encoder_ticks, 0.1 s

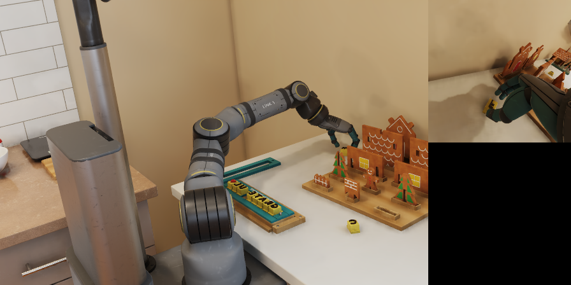R joints 115 -74 96 60 44 62 81, 627 220 34, 33 18 -93, 48 -88 0, 32, tips 13 17 104, 18 61 105, 3 62 106. Torso joints 446. Base. Camera -356 -877 618, 43 83 -35, 86 -49 -12
3362,1207,3138,2727,2545,2751,2968,32,13,17,104,18,61,105,3,62,106,446,0,0,2048

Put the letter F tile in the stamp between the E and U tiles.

3374,1204,3172,2712,2520,2734,2993,22,13,23,104,18,55,105,3,56,105,446,0,0,2048
